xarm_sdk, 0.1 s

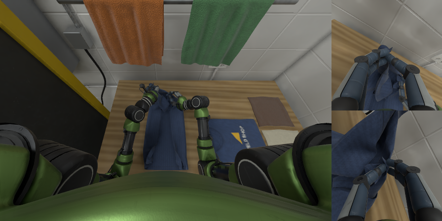R 548 -33 927, 76 59 -28, 50 -26 83, 0, tips 0 -8 147, 12 7 147, -12 7 148. L 548 83 1009, 91 0 -41, 17 -91 38, 0, tips 0 5 145, 12 -4 146, -12 -6 145. Base. Head 0 62. Camera 97 0 1550, 47 0 -88, 0 -100 0
right.set_servo_cartesian([547.5, -33.5, 927.5, 108.4, -29.3, 118.7])
right.set_gripper_position(0)
right.move_thumb(0.0, -8.1, 146.8)
right.move_index(11.5, 7.1, 147.4)
right.move_middle(-11.5, 7.1, 147.8)
left.set_servo_cartesian([547.9, 83.4, 1008.8, 137.2, -55.8, 48.0])
left.set_gripper_position(0)
left.move_thumb(0.0, 5.0, 145.3)
left.move_index(11.5, -4.2, 146.2)
left.move_middle(-11.5, -5.7, 145.2)
base.move(0.0, 0.0, 0.0)
head.move(0.1, 61.9)

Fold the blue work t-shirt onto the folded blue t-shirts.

right.set_servo_cartesian([547.4, -38.4, 931.8, 108.2, -29.7, 119.3])
right.move_thumb(0.0, 12.8, 135.8)
right.move_index(11.5, -8.6, 139.9)
right.move_middle(-11.5, -10.3, 139.2)
left.move_thumb(0.0, -26.9, 122.6)
left.move_index(11.5, 21.4, 131.4)
left.move_middle(-11.5, 16.6, 132.3)
base.move(0.1, 0.0, 0.0)
